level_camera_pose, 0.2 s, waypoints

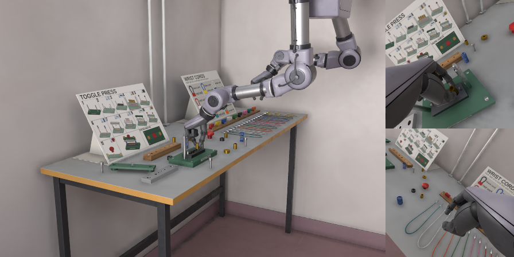R 324 315 2018, -4 99 -13, -97 0 26, 7, tips 15 31 124, 22 62 126, 5 43 74, -11 40 66, -27 37 59. L 17 436 1601, 4 100 7, 86 0 -51, 2, tips 14 -35 124, 22 -59 126, 5 -45 63, -12 -42 56, -28 -40 51. Base. Camera 496, 0 23 97, 100 0 0
R581579754496599487403500526007t500500500i500500500m500500500r500500500l500500500 L504609650504600507586500449002t500500500i500500500m500500500r500500500l500500500 B500500500

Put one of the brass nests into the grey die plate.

R581579754496599486403500526007i499499500r500500499l500500499 L504609650504600507586500449000t501492498i499508497
